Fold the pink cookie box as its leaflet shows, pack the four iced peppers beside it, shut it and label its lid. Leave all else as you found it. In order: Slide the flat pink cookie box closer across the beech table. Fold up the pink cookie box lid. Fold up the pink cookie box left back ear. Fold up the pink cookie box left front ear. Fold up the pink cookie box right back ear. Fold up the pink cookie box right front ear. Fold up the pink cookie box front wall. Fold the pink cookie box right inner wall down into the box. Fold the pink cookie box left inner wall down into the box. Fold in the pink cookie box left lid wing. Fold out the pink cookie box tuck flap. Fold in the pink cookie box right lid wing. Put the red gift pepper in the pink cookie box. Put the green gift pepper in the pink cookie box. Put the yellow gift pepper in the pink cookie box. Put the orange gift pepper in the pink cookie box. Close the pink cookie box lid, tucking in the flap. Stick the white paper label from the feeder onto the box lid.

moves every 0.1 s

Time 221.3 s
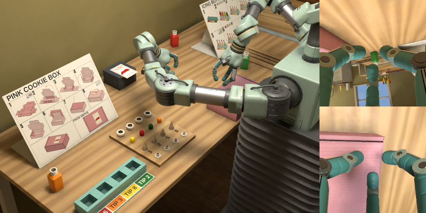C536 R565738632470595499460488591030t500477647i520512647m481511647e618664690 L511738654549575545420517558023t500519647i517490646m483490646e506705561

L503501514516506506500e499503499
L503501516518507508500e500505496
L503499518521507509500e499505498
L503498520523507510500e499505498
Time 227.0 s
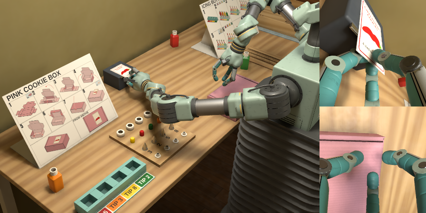C536 R565739632470595499460488591030t500477647i520512647m481511647e618663690 L465760675451516586487401511001t500508647i507495646m493495647e509725560

L504496498
L506493495
L511488492
L515482488
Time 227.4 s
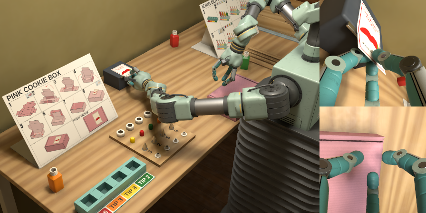C536 R565739632470595499460489591030t500477647i520512647m481511647e618663690 L466758674451516586487402511001t500508647i507495646m493495647e508724559

L518475484
L519471484
L519467484
L520462484
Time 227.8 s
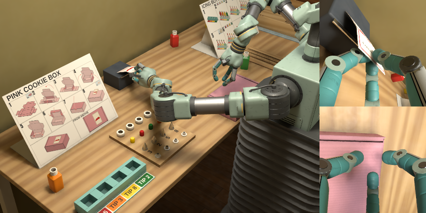C536 R565739632470595499459488591030t500477647i520512647m481511647e618663690 L473749668451516586487401511000t500508647i507495646m494495647e505717552

L520454485
L519446486
L515451489
L510467493
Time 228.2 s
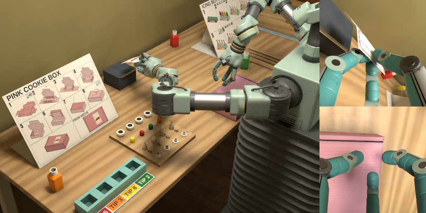C536 R565739632470595499460488591030t500477647i520512647m481511647e618663690 L478733664451516586487401511000t500508647i507495646m493495647e503706546

hold
Lt500494497m502503498
hold
hold
